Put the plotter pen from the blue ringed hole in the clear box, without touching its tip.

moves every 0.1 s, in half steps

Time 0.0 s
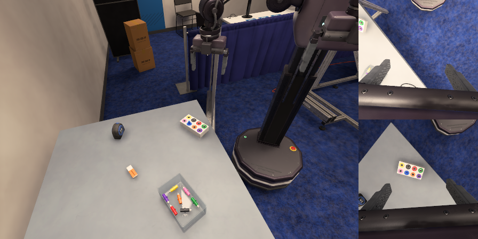C545 R521588407500600500592500461110e538498477 L589562348500600500592500461110e661492377

R504498502 L504498502
R503500500
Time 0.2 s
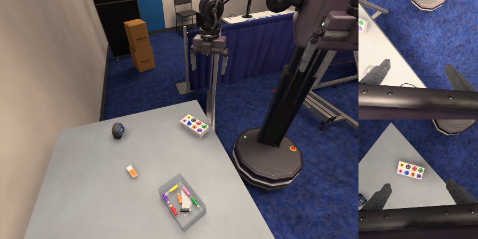C545 R521588407500600500592500461110e538498477 L589562348500600500592500461110e661492377

R502502496497496503500
R501508486493488504500
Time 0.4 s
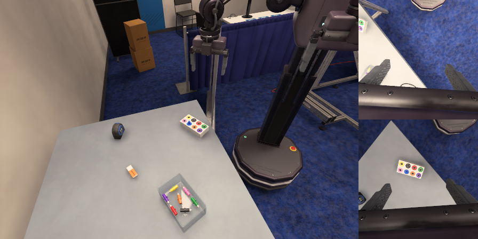C545 R520589405499600499593500463110e538498477 L589562348500600500592500461110e661492377

R499514474487482506500 L505500503
R499520462481476508500e482530507
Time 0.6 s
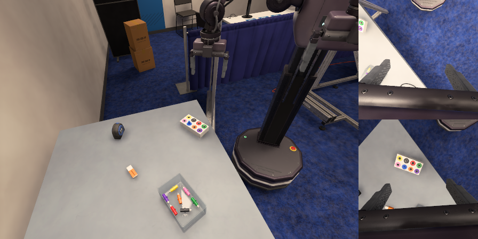C545 R520591402497600493596501470110e537499477 L589562348500600500592500461110e661492377

R500522450475472511500e479540510
R502522438470468515500e479544510
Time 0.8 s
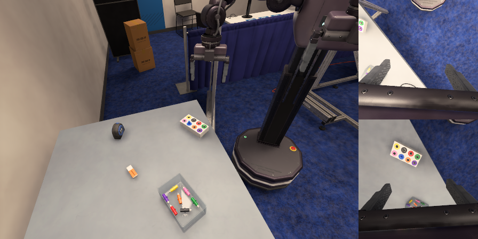C545 R520594396494598483598502481110e535504479 L589562348500600500592500461110e661492377

R506516424466466518500e478550511
R510508413458466522500e477562517
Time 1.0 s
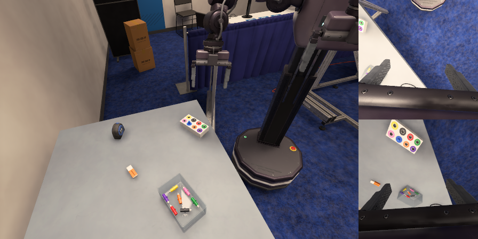C545 R520596387491594469600508494110e533509480 L589562348500600500592500461110e661492377

R512498406454468526500e479568518
R514482402449472530500e482574516
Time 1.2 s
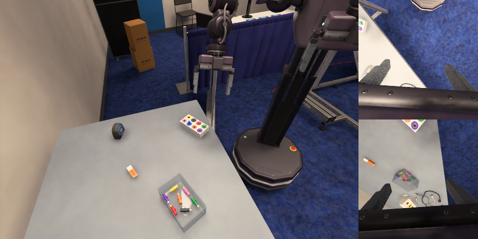C545 R521596376486586451598518503110e531516482 L589562348500600500592500461110e661492377

R515464403448478534500e485580516
R512448412447488537500e488588513
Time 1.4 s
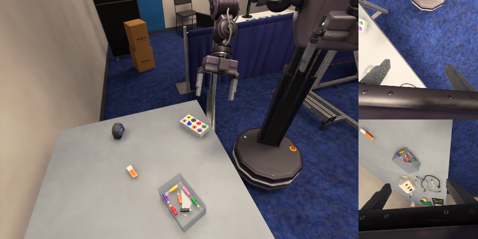C545 R522591365480573434595531506110e529524484 L589562348500600500592500461110e661492377

R508432423447498537500e493590516
R502422443449508536500e500594513 Le493506504
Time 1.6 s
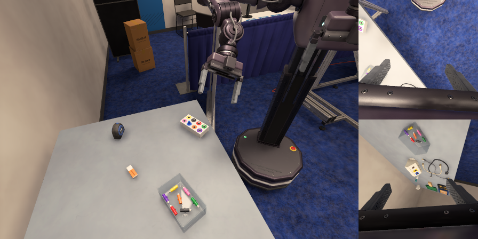C545 R522584357471556422590544498110e528534486 L589562348500600500592500461110e661492377

R491414465453520532500e505596512
R482416491460532526500e511596507
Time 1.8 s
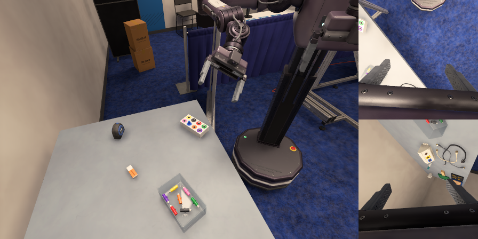C545 R521575354458539418583552482110e529544487 L589562348500600500592500461110e661492377

R475428516467540517500e517594504
R468448540474548506500e520588504
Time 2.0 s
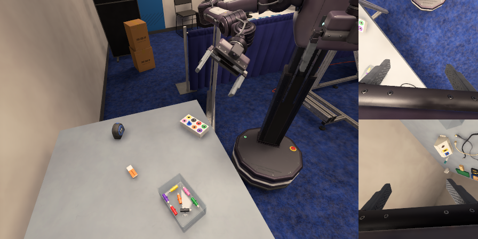C545 R517568357444527422576553463110e530554488 L589562348500600500592500461110e661492377

R465470561478554493500e523578502
R465492577482556481500e526566499
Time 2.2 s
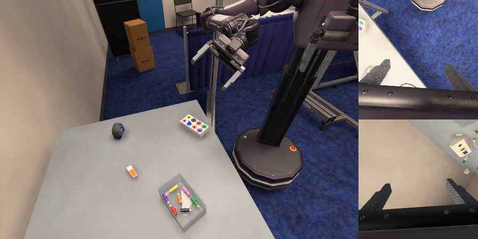C545 R513566364430525433569546445110e533563488 L589562348500600500592500461110e661492377

R469512584482558473500e523550502
R476528589482558466500e518536503
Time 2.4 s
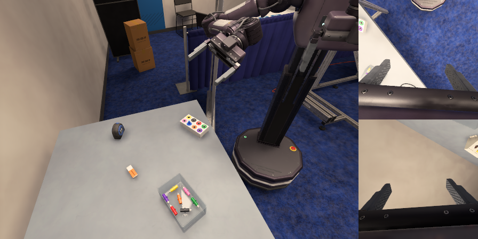C545 R510569373420530448560535428110e536570488 L589562348500600500592500461110e661492377

R483538591480556464500e518528506
R490538587480554467500
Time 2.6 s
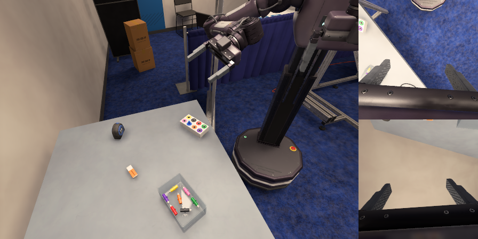C545 R508572380416535459551525418110e538573490 L589562348500600500592500461110e661492377

R496538582483552470500
R502534574484548475500
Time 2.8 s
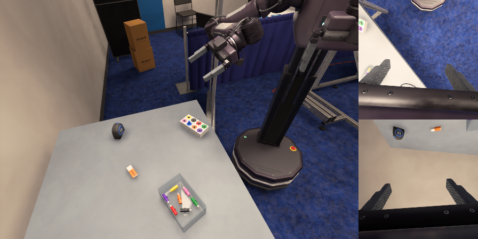C545 R508576389414543472537514408110e540575490 L589562348500600500592500461110e661492377

R506530563485542479500
R507522552487534485500e508510501
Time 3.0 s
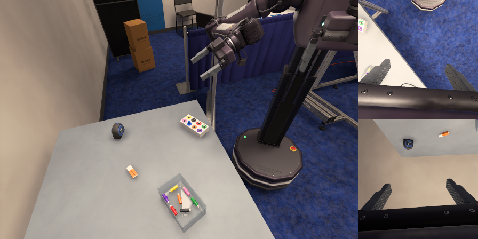C545 R508580396414549483522506403110e541576491 L589562348500600500592500461110e661492377

R507516539491526489500e507510502
R506510526495518494500e504508499
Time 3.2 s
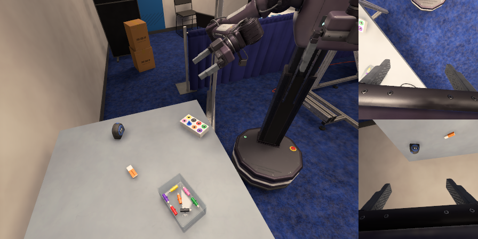C545 R509582401415553491511501401110e542577492 L589562348500600500592500461110e661492377

R503504513e500504497
hold
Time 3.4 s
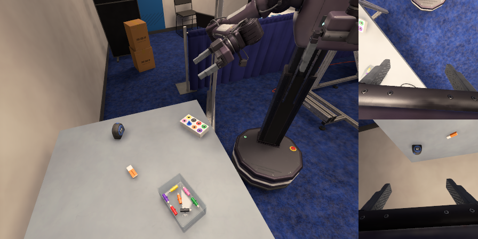C545 R509583402416553492509500400110e542577492 L589562348500600500592500461110e661492377

hold
R504496502
hold
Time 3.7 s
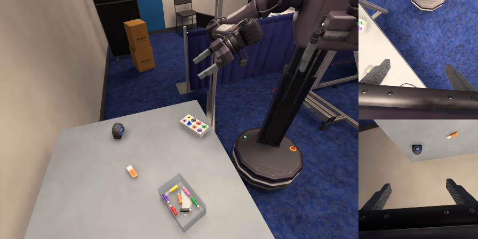C545 R509583402416553493509500400110e542577492 L589562348500600500592500461110e661492377

R504500502 L504502502
R504508502e500512497 L504508502e494512502
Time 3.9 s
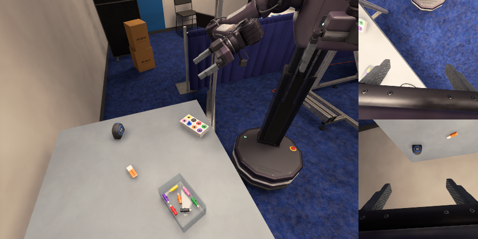C545 R509583402415553493509500400110e542577492 L589563348500600500592500461110e661492377

R503518500e502524496 L504518502e494522502
R501526502e502534496 L504528502e494534502
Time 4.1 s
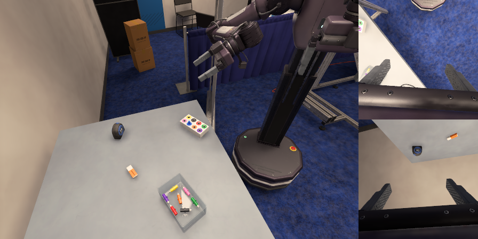C545 R509586401415553493509500400110e542579492 L589565348500600500592500461110e661494377

R501534502e500538497 L504536502e494542502
R503544503e499540498 L504544502e494546500
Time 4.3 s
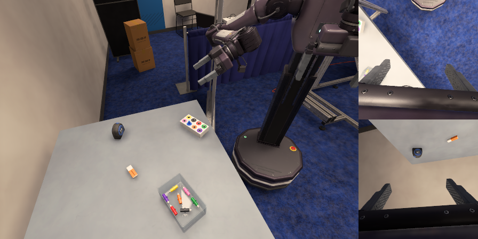C545 R509590401416553493509500400110e542583492 L589570348500600500592500461110e661498377

R504550502e498538501 L504552502e496548495
R504546502e500540500 L504548502e495546497
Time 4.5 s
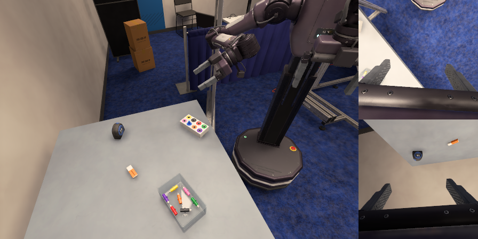C545 R509596401415553492509500400110e542587492 L589576348500600500592500461110e661503376

R504540502e500540497 L504540502e494544500
R503534503e499542496 L504534502e494542502
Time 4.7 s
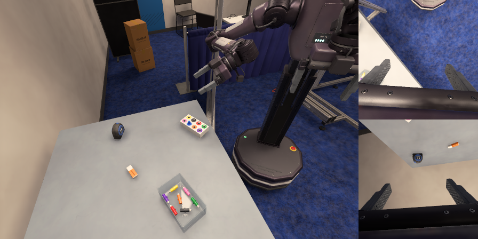C545 R509600401415553493509500400110e542591492 L589580348500600500592500461110e661508376

R501534502e499544496 L504536502e494542502
R501534502e500544494 L504536502e493542504
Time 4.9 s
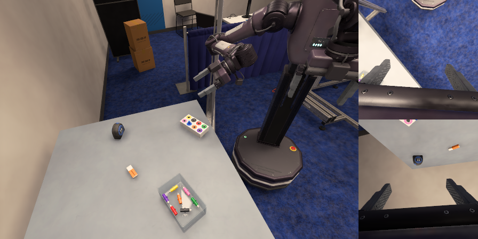C545 R509604401415553493509500400110e542596492 L589584348500600500592500461110e661512376

R504538502e500542497 L504540502e494544502
R504538502e500542497 L504538502e494542502
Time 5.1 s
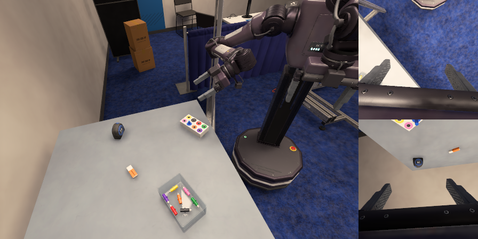C545 R509609402415553493509500400110e542600492 L589589348500600500592500461110e661516376

R504536502e500542497 L505536503e494542502
R501536502e500542497 L504538502e494542502
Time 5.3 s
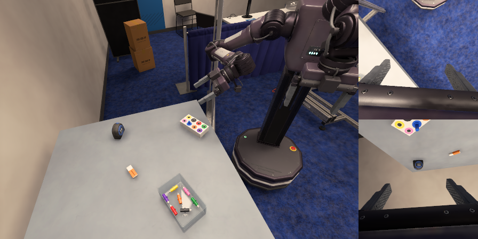C545 R509613402415553493509500400110e542604492 L589593348500600500592500461110e661520376

R501536502e500542497 L504538502e494542502
R503538503e500540497 L504540502e494544502
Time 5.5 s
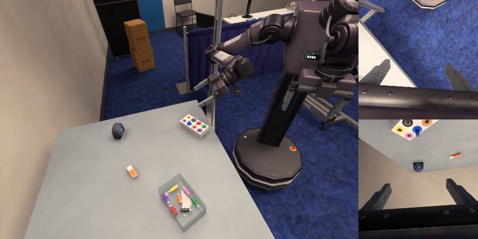C545 R509617401415553492509500400110e542609492 L589597348500600500592500461110e661525376

R504540502e499542498 L503540503e494544502
R503540500e500544497 L504540502e494544502
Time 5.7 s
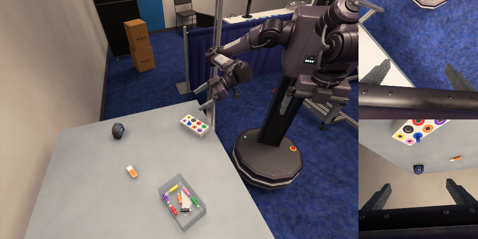C545 R509622402415553492509500400110e542613492 L589602348500600500592500461110e661529376

R501538502e500544497 L504538502e494544502
R503536503e500544497 L504538502e494544502
